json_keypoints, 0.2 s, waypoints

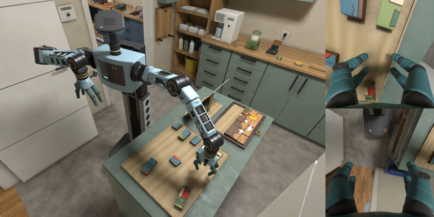R 348 29 1169, 0 0 -100, 0 100 0, 112, tips 19 -66 131, 19 66 131, -19 66 131, -19 -66 131. L 301 717 930, 0 0 -100, 4 100 0, 49, tips 18 32 131, 19 -32 131, -19 -32 131, -19 32 131. Base. Camera 855 739 1787, -67 -34 -66, -46 89 2
{"right": {"points": [348.5, 29.6, 1289.0, 348.1, -36.6, 1169.1, 348.2, 95.1, 1168.8], "thumb": [18.6, -65.8, 131.2], "index": [18.6, 65.7, 131.2], "middle": [-18.6, 65.7, 131.2], "ring": [-18.6, -65.7, 131.2]}, "left": {"points": [301.6, 717.5, 1050.3, 302.9, 751.2, 930.2, 299.9, 682.6, 930.5], "thumb": [18.4, 32.4, 130.7], "index": [18.6, -32.4, 130.9], "middle": [-18.6, -32.5, 131.0], "ring": [-18.6, 32.4, 130.8]}, "base": [0.0, 0.0, 0.000]}

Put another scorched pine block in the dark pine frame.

{"right": {"points": [347.6, 29.0, 1289.2, 347.4, -37.1, 1169.4, 347.5, 94.6, 1169.1]}, "left": {"points": [301.1, 716.8, 1051.0, 302.5, 750.4, 930.9, 299.4, 682.2, 931.2], "thumb": [18.4, 31.8, 130.8], "index": [18.6, -32.2, 130.9], "middle": [-18.6, -32.1, 131.0], "ring": [-18.6, 32.0, 130.8]}, "base": [43.7, -11.6, 0.000]}
